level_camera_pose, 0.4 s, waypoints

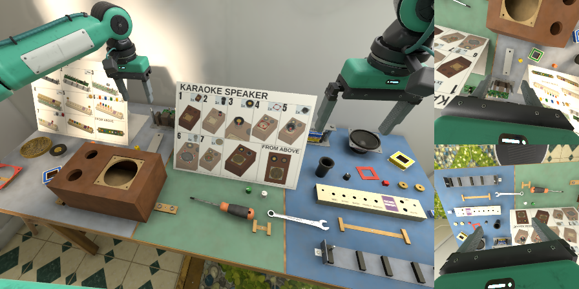R 254 267 299, 0 100 0, -100 0 8, 110. L -246 362 545, 1 100 0, -99 1 15, 67. Base. Camera 603, -1 73 69, 100 1 0
R564567325500600500400500508110 L439591386501600500401501515067 B500500500

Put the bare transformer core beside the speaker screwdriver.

L449591423500600500402500520056
